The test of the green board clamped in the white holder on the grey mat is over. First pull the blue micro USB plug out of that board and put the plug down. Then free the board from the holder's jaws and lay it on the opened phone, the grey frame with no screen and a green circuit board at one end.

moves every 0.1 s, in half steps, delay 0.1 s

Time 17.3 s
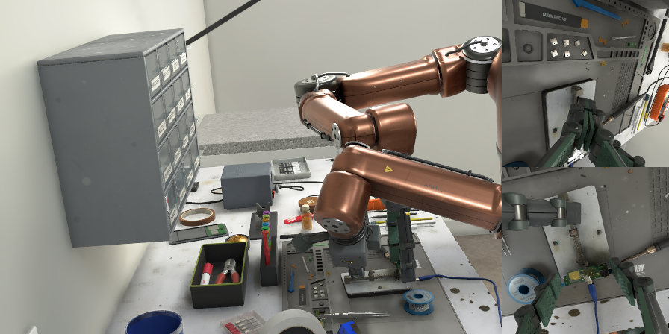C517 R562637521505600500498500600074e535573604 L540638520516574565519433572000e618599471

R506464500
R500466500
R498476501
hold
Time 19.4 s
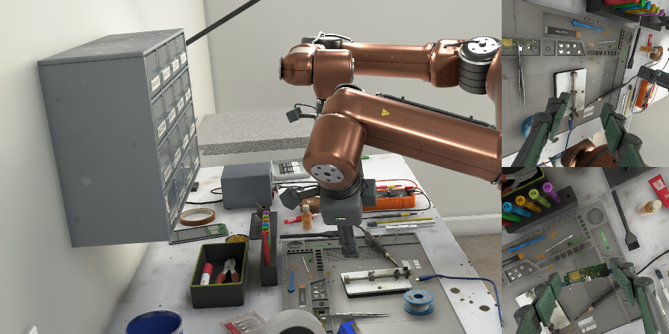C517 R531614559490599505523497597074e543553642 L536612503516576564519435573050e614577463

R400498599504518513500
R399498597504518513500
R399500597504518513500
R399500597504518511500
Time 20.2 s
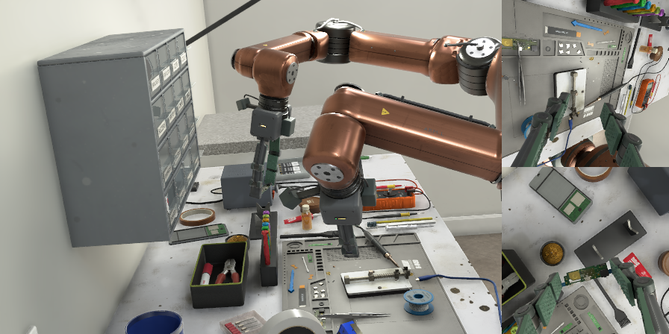C517 R496615593480597512543497590074e553547660 L536612503516576563519435573050e614577463

R385552547504516513500e478526476
R386566530504516511500
R390574518504514511500
R400574509504512511500
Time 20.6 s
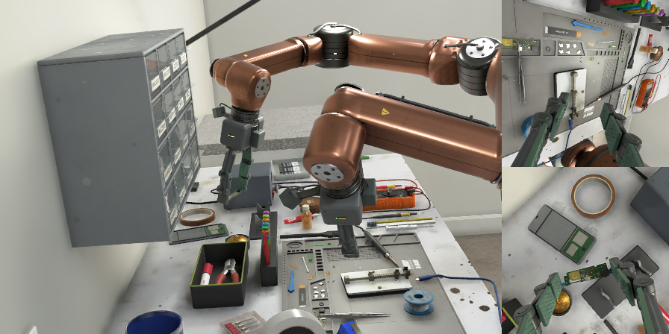C517 R479622601476596516551498586074e551550657 L536612503516576563519435573050e614576463

R419562503503510510500
R441546500
R468526498
hold
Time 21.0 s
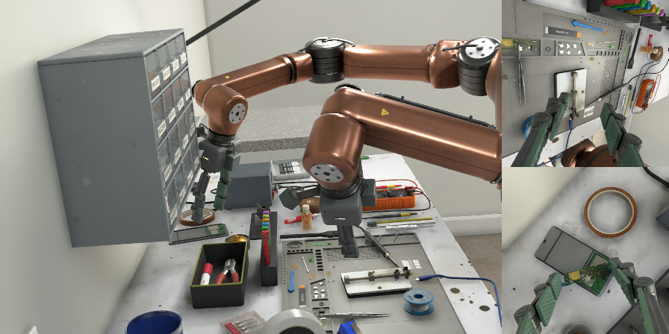C517 R464633603473594520557499582074e545558648 L536612503516576563519435573050e614576463

R497504497499500503500
hold
hold
hold
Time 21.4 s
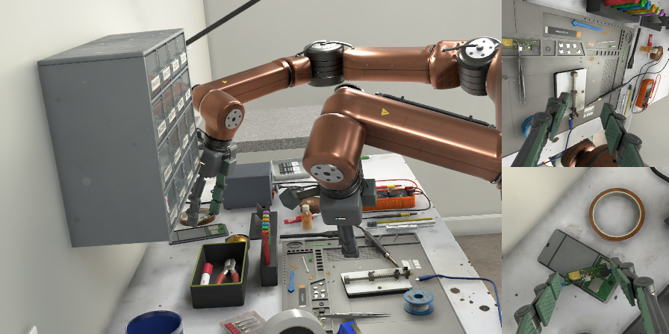C517 R463634603472594519557500582074e545559648 L536612503516576563519435573050e614576463

hold
R502498499
R504496499
R506496498
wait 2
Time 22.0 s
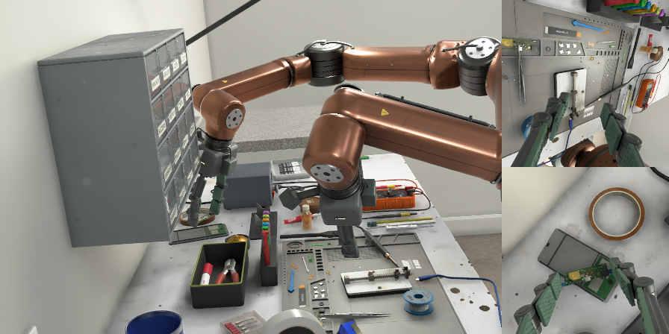C517 R463634602472594519557500582074e545558648 L536612503516576563519435573050e614576463

R502498499
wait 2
R497512503
R493526504
R490540507
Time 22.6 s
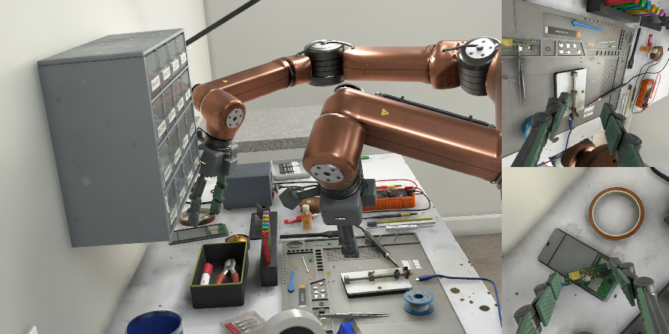C517 R463635603472594519557500582074e545559648 L536612503516576563519435573050e614576463

R490542507
R491530505
R497516503500498500510
R500506500500498500509
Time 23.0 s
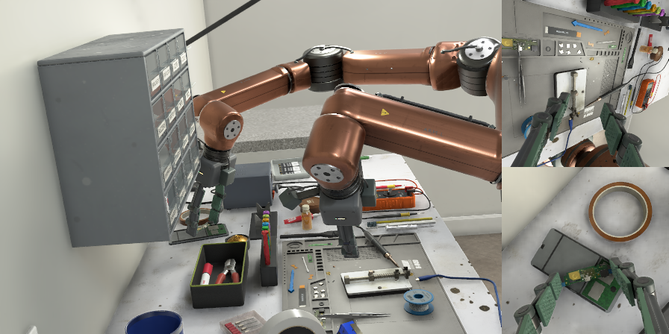C517 R462640604472594519557500582074e544561647 L536612503516576563519435573050e614576463

hold
hold
R502496499
R504486499
R509470495
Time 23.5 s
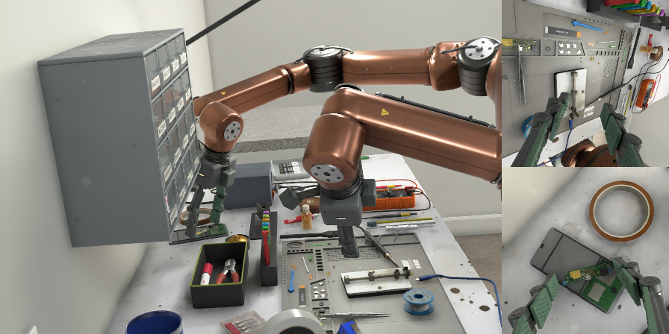C517 R462641604472594519556500583083e544562647 L536612503516576563519435573050e614576463

R520444489
R531422484
R543408484
R550408484
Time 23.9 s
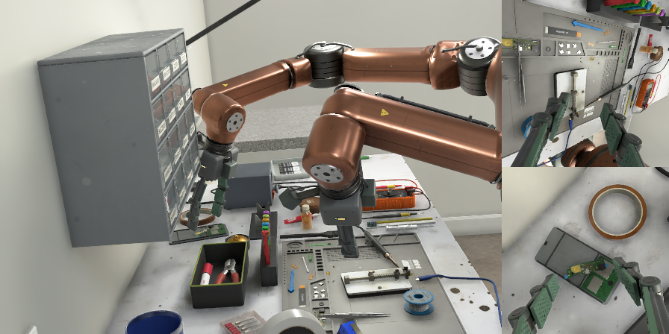C517 R465632602472594519556500583083e546557649 L536612503516576564519435573050e614576463

R544426488
R535446491
R521470493
hold
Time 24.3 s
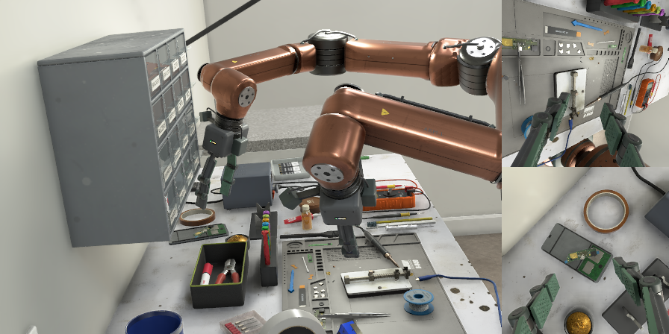C517 R471621600471594519556500583083e548552652 L536612503516576564519435573050e614576463

hold
hold
hold
hold
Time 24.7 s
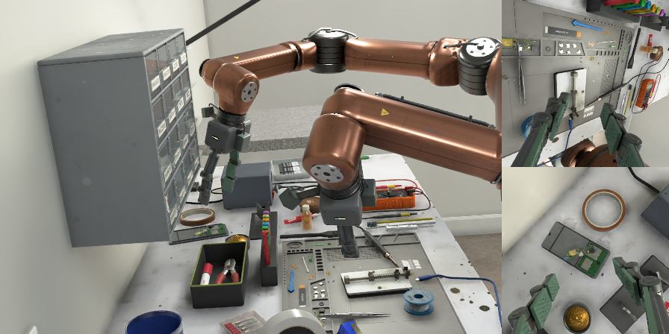C517 R472620600472594519556500583083e548552652 L536612503516576563519435573050e614576463

hold
hold
hold
hold
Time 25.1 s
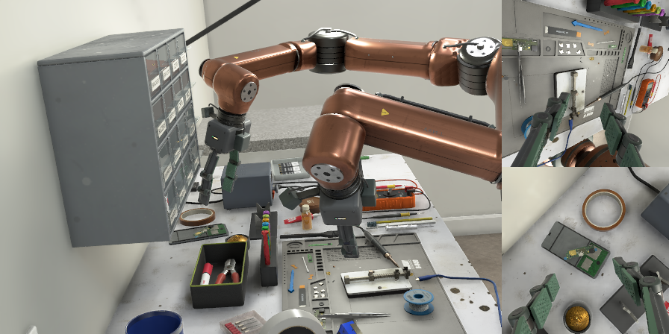C517 R472620600472594519556500583083e548552652 L536612503516576563519435573050e614576463

hold
hold
hold
hold
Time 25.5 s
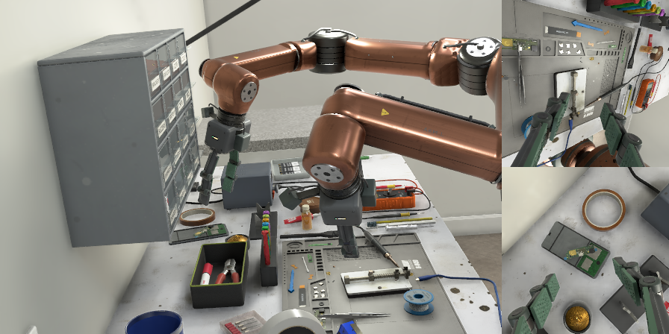C517 R472620600472594519556500583083e548552652 L536612503516576563519435573050e614576463

done
